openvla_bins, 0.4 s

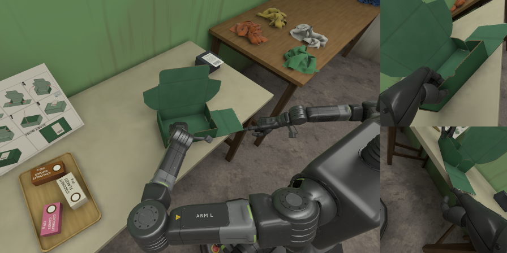R 352 49 1146, -16 59 79, -97 -26 0, 0, tips 39 84 86, 26 143 97, 5 41 64, -10 38 58, -21 38 54. L -37 56 977, -10 52 85, 2 86 -52, 0, tips 16 -45 123, 21 -58 125, 3 -53 125, -12 -50 121, -28 -52 110. Base. Camera 1644, 10 -60 -79

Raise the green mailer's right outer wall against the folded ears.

106 112 116 129 124 131 0 128 128 128 129 129 127 128 128 128 128 128 128 128 128 128 128 128 128 128 128 128 0 128 128 128 128 128 128 128 128 128 128 128 128 128 128 128 128 128 128
